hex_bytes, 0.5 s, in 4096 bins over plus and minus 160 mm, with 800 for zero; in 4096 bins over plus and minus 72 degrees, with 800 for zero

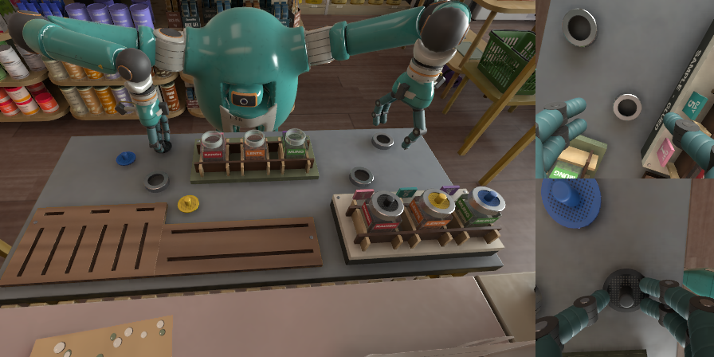R -286 568 592, 0 100 0, -8 0 100, 30, tips 0 -24 145, 12 23 147, -12 23 147. L 322 441 523, -1 100 0, 41 0 -91, 77, tips 0 48 145, 12 -47 147, -12 -47 147. Base. Camera 595, 3 77 63, 100 -4 0

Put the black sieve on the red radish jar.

800800800800800800E9880087F7F580078F80280078F80180080080080080080061D800800800800800800800800800800800800
